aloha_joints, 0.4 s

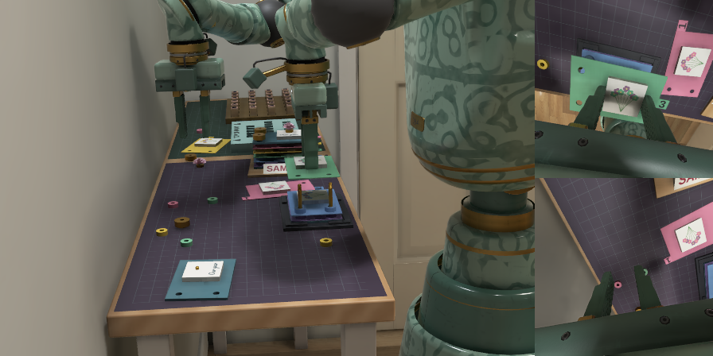R joints 69 18 -62 84 108 -131 29, 522 -89 113, 0 1 -100, -97 26 0, 29. L joints 88 24 -100 119 106 -100 -60, 352 57 90, 0 1 -100, -14 -99 -1, 48. Torso joints 320. Base. Camera 589 1147 406, -15 -94 -30, -98 17 -5
[1.531, 0.415, -1.742, 2.084, 1.851, -1.745, -1.047, 0.43, 1.205, 0.306, -1.073, 1.472, 1.884, -2.286, 0.501, 0.26, 0.320, 0.000, 0.000, 0.000]

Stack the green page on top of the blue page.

[1.501, 0.434, -1.753, 2.082, 1.810, -1.734, -1.065, 0.39, 1.205, 0.305, -1.074, 1.472, 1.884, -2.286, 0.501, 0.26, 0.320, 0.000, 0.000, 0.000]
